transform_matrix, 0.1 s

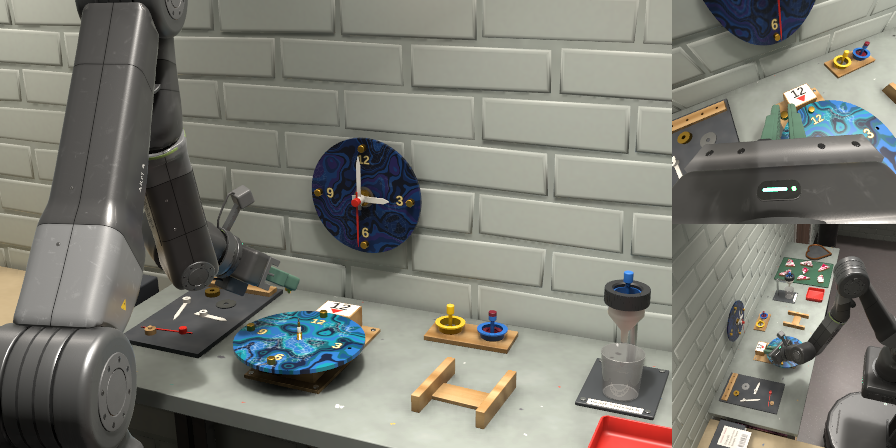R 620 79 100, 77 -32 -55, -38 -92 1, 11. Base. Camera -513 -598 649, 84 44 -33, 45 -89 -4
matrix: 0.514 -0.381 0.769 0.620 -0.201 -0.924 -0.324 0.079 0.834 0.012 -0.552 0.100; gripper: 0.011
base: 0.000 0.000 0.000

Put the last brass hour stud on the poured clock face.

matrix: 0.494 -0.457 0.740 0.595 -0.252 -0.889 -0.382 0.032 0.832 0.002 -0.554 0.099; gripper: 0.008
